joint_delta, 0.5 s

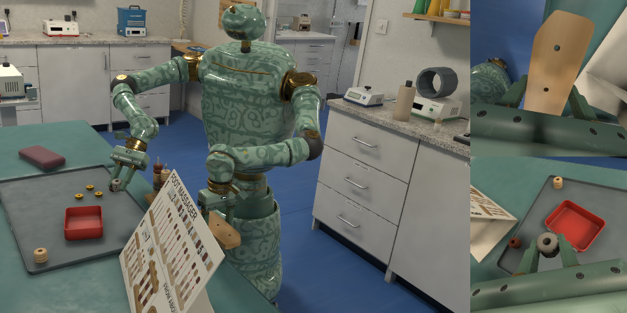R joints 90 25 -97 89 53 -67 -90, 672 -78 836, 70 13 -70, 20 -98 2, 32. L joints 79 34 -71 72 104 -109 -44, 606 257 791, 0 1 -100, 92 -39 0, 68. Torso joints 236. Base. Camera 1546 873 1463, -79 -48 -37, -55 83 8

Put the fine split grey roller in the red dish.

R489477466255636761128495 L500500500501501499501495 B500500500
